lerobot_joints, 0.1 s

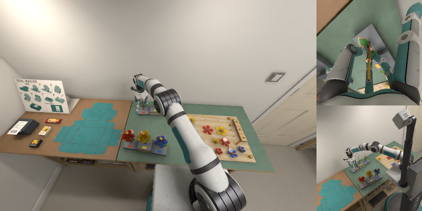R joints -31 67 48 0 64 117, 683 371 125, 0 0 -100, 6 -100 0, 20, tips 0 -18 147, 107 -35 134, 11 15 147, -11 15 147, -110 -36 132. Torso joints 802. Base. Camera 21 195 894, 64 4 -76, 7 -100 0
{"j1.pos": -30.6, "j2.pos": 67.4, "j3.pos": 48.3, "j4.pos": 0.1, "j5.pos": 64.2, "j6.pos": 117.2, "grip.pos": 13, "thumb_x.pos": 0.0, "thumb_y.pos": -18.0, "thumb_z.pos": 146.7, "index_x.pos": 107.1, "index_y.pos": -34.7, "index_z.pos": 134.4, "middle_x.pos": 10.6, "middle_y.pos": 14.8, "middle_z.pos": 147.0, "ring_x.pos": -10.9, "ring_y.pos": 14.8, "ring_z.pos": 146.9, "little_x.pos": -110.0, "little_y.pos": -35.5, "little_z.pos": 131.9, "t1.pos": 802.1, "forward.pos": 0.0, "left.pos": 0.0, "turn_left.pos": 0.0}

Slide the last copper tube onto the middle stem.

{"j1.pos": -30.6, "j2.pos": 64.7, "j3.pos": 49.4, "j4.pos": 0.1, "j5.pos": 65.8, "j6.pos": 117.2, "grip.pos": 15, "thumb_x.pos": 0.0, "thumb_y.pos": -19.7, "thumb_z.pos": 146.8, "index_x.pos": 113.8, "index_y.pos": -37.5, "index_z.pos": 127.7, "middle_x.pos": 11.4, "middle_y.pos": 15.6, "middle_z.pos": 147.0, "ring_x.pos": -11.7, "ring_y.pos": 15.6, "ring_z.pos": 146.9, "little_x.pos": -112.9, "little_y.pos": -36.5, "little_z.pos": 128.9, "t1.pos": 802.2, "forward.pos": 0.0, "left.pos": 0.0, "turn_left.pos": 0.0}
